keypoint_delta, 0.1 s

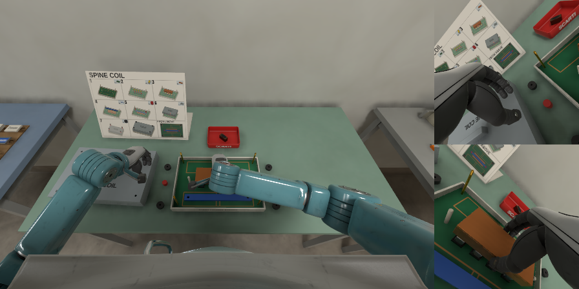R 4 586 295, 0 100 0, 1 0 100, 50, tips 16 15 124, 24 80 125, 7 80 125. L -253 540 295, 0 100 0, -1 0 -100, 34, tips 15 -22 124, 24 -71 125, 7 -71 125. Base. Head 0 53. Camera 668, 0 80 60, 100 0 0

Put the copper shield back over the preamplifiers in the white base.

R500507499498501515498500486t502524495i499488498m500487497 L500500500501500504501500495t500500500i500500500m500500500 B500500500
